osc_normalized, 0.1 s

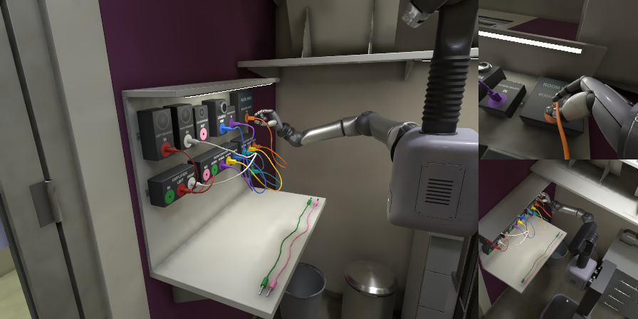R 611 -350 348, 77 63 3, 11 -19 98, 5, tips 13 26 105, 14 52 105, 5 36 61, -8 34 53. Base. Camera 168 723 534, 42 -86 -30, -90 -43 -4

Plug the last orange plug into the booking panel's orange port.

[0.003, -0.003, 0.000, 0.000, 0.000, 0.000, 0.80, 0.000, 0.000, 0.000, -0.006, -0.007, 0.000, 0.000, 0.000, 0.000, 0.000, 0.000, 0.000, 0.000, 0.000, 0.000]
